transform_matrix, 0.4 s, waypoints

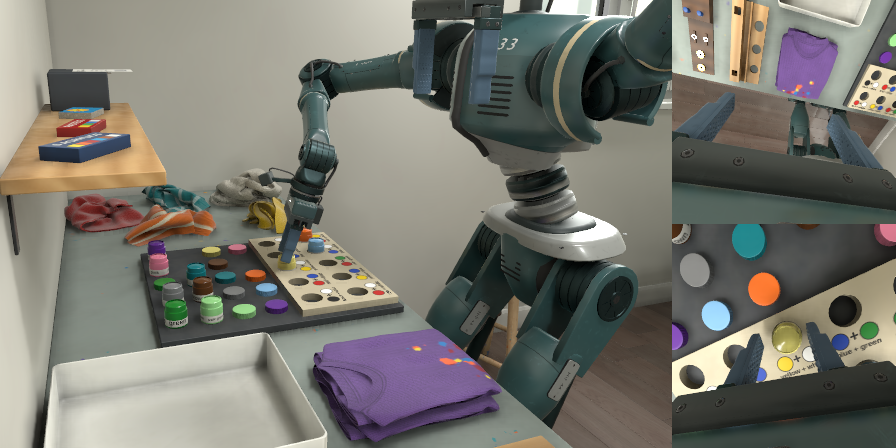R 398 -229 787, 30 -6 -95, -21 -98 0, 52. L 367 303 1161, 0 0 -100, 0 -100 0, 110. Base. Camera 739 903 1213, -35 -89 -30, -93 36 2
right matrix: 0.930 -0.209 0.302 0.398 -0.199 -0.978 -0.062 -0.229 0.308 -0.003 -0.951 0.787; gripper: 0.052
left matrix: 1.000 0.001 0.001 0.367 0.001 -1.000 0.000 0.303 0.001 0.000 -1.000 1.161; gripper: 0.110
base: 0.000 0.000 0.000

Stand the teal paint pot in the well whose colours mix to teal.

right matrix: 0.931 -0.208 0.301 0.470 -0.199 -0.978 -0.062 -0.231 0.307 -0.002 -0.952 0.827
